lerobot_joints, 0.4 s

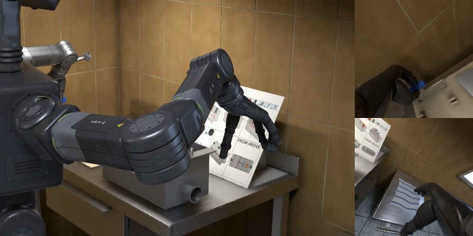R joints 124 77 -104 120 80 -75 44, 427 -332 275, 0 0 -100, 100 0 0, 96, tips 15 -12 123, 21 106 124, 4 106 125, -13 107 122, -28 104 102. L joints 83 84 -84 68 53 -85 87, 348 758 137, 0 0 -100, 19 -98 0, 7, tips 15 -35 124, 23 -57 125, 6 -57 125, -10 -40 63, -21 -39 57. Torso joints 322. Base. Camera -317 -1337 723, 47 83 -29, 87 -49 1
{"right_j1.pos": 124.5, "right_j2.pos": 76.8, "right_j3.pos": -103.7, "right_j4.pos": 119.7, "right_j5.pos": 80.5, "right_j6.pos": -75.5, "right_j7.pos": 44.2, "right_grip.pos": 100, "right_thumb_x.pos": 15.0, "right_thumb_y.pos": -12.0, "right_thumb_z.pos": 123.1, "right_index_x.pos": 21.1, "right_index_y.pos": 105.6, "right_index_z.pos": 124.2, "right_middle_x.pos": 4.0, "right_middle_y.pos": 106.3, "right_middle_z.pos": 125.3, "right_ring_x.pos": -12.5, "right_ring_y.pos": 106.7, "right_ring_z.pos": 121.6, "right_little_x.pos": -28.1, "right_little_y.pos": 104.4, "right_little_z.pos": 102.2, "left_j1.pos": 82.7, "left_j2.pos": 84.2, "left_j3.pos": -83.8, "left_j4.pos": 67.7, "left_j5.pos": 53.3, "left_j6.pos": -84.8, "left_j7.pos": 87.3, "left_grip.pos": 7, "left_thumb_x.pos": 15.4, "left_thumb_y.pos": -35.2, "left_thumb_z.pos": 123.6, "left_index_x.pos": 23.4, "left_index_y.pos": -57.1, "left_index_z.pos": 125.2, "left_middle_x.pos": 5.9, "left_middle_y.pos": -57.3, "left_middle_z.pos": 124.9, "left_ring_x.pos": -9.9, "left_ring_y.pos": -39.9, "left_ring_z.pos": 63.4, "left_little_x.pos": -21.1, "left_little_y.pos": -38.9, "left_little_z.pos": 57.2, "t1.pos": 321.5, "forward.pos": 0.0, "left.pos": 0.0, "turn_left.pos": 0.0}

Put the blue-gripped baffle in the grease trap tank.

{"right_j1.pos": 124.5, "right_j2.pos": 76.9, "right_j3.pos": -103.7, "right_j4.pos": 119.7, "right_j5.pos": 80.5, "right_j6.pos": -75.4, "right_j7.pos": 44.1, "right_grip.pos": 100, "right_thumb_x.pos": 14.9, "right_thumb_y.pos": -12.0, "right_thumb_z.pos": 123.1, "right_index_x.pos": 21.1, "right_index_y.pos": 105.6, "right_index_z.pos": 124.3, "right_middle_x.pos": 3.9, "right_middle_y.pos": 106.3, "right_middle_z.pos": 125.3, "right_ring_x.pos": -12.6, "right_ring_y.pos": 106.7, "right_ring_z.pos": 121.6, "right_little_x.pos": -28.2, "right_little_y.pos": 104.3, "right_little_z.pos": 102.2, "left_j1.pos": 85.0, "left_j2.pos": 84.3, "left_j3.pos": -81.7, "left_j4.pos": 67.9, "left_j5.pos": 52.0, "left_j6.pos": -88.1, "left_j7.pos": 84.9, "left_grip.pos": 0, "left_thumb_x.pos": 17.4, "left_thumb_y.pos": -55.1, "left_thumb_z.pos": 116.6, "left_index_x.pos": 21.8, "left_index_y.pos": -47.3, "left_index_z.pos": 121.2, "left_middle_x.pos": 5.4, "left_middle_y.pos": -47.5, "left_middle_z.pos": 120.2, "left_ring_x.pos": -9.8, "left_ring_y.pos": -40.0, "left_ring_z.pos": 58.8, "left_little_x.pos": -20.1, "left_little_y.pos": -39.9, "left_little_z.pos": 54.2, "t1.pos": 321.6, "forward.pos": 0.1, "left.pos": -0.1, "turn_left.pos": 0.0}
